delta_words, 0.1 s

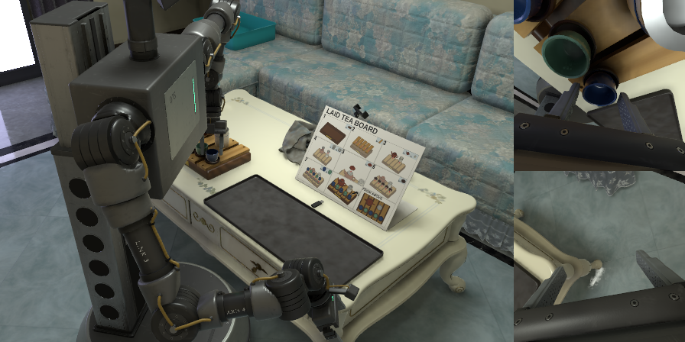R 204 957 793, 49 87 4, -8 9 -99, 110. L -171 961 1624, -2 94 -34, 100 0 -6, 60. Base. Camera 1505, 0 54 84, 100 0 0

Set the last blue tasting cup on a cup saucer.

R right 0 L up 32 B500500500
